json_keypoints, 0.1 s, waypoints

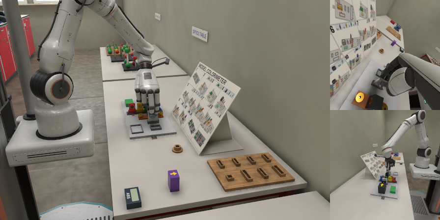R 456 145 75, 0 -2 -100, -6 -100 2, 4, tips 21 53 176, 34 77 178, 9 79 178, -15 61 79, -32 60 72. Base. Camera 245 -1022 592, 21 89 -40, 97 -23 -1
{"arm": {"points": [456.1, 147.0, 195.3, 456.5, 156.6, 75.1, 455.0, 132.9, 75.6], "thumb": [21.1, 53.3, 176.3], "index": [33.7, 77.3, 178.0], "middle": [9.2, 79.3, 177.5], "ring": [-14.6, 61.1, 79.5], "little": [-31.5, 59.7, 71.9]}, "base": [0.0, 0.0, 0.000]}

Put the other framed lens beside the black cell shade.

{"arm": {"points": [456.8, 146.8, 193.6, 457.0, 154.9, 73.4, 455.8, 134.3, 73.8], "thumb": [23.4, 71.1, 169.9], "index": [31.4, 67.1, 174.5], "middle": [8.1, 72.2, 174.0], "ring": [-14.2, 60.8, 78.9], "little": [-30.9, 59.7, 71.9]}, "base": [0.0, 0.5, 0.000]}
